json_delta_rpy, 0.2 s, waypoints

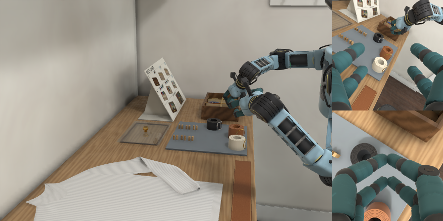R 501 -182 141, 41 -43 -80, -74 -67 -1, 0, tips 19 -7 130, 19 6 131, -19 6 130, -19 -7 130. L 373 248 280, 42 -89 -20, -79 -46 41, 59, tips 19 38 131, 19 -38 131, -19 -38 131, -19 38 131. Base. Camera 200 1466 629, 34 -89 -30, -94 -35 0

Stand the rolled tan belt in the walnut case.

{"right": {"position": {"x": -27.2, "y": 57.6, "z": -12.8}, "rotation": {"roll": 0.0, "pitch": 1.0, "yaw": -6.7}, "thumb": {"thumb_x": 0.0, "thumb_y": 2.0, "thumb_z": -0.1}, "index": {"index_x": 0.0, "index_y": -3.3, "index_z": -1.2}, "middle": {"middle_x": 0.0, "middle_y": -3.4, "middle_z": -1.6}, "ring": {"ring_x": 0.0, "ring_y": 3.4, "ring_z": -1.6}}, "left": {"position": {"x": -0.1, "y": -0.6, "z": 0.3}, "rotation": {"roll": -0.1, "pitch": -0.1, "yaw": 0.0}, "thumb": {"thumb_x": 0.0, "thumb_y": -0.4, "thumb_z": 0.0}, "index": {"index_x": 0.0, "index_y": -0.3, "index_z": 0.0}, "middle": {"middle_x": 0.0, "middle_y": 0.1, "middle_z": 0.0}, "ring": {"ring_x": 0.0, "ring_y": 0.5, "ring_z": 0.0}}, "base": {"forward": -0.2, "left": 0.0, "turn_left": 0.0}}
